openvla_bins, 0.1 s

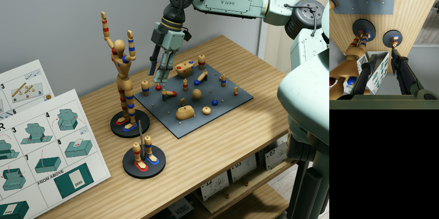R -25 -110 1314, -28 86 42, 58 50 -64, 38. Base. Camera 1058, -5 -75 -66

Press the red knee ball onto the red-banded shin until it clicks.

129 124 146 131 131 125 80 128 128 128
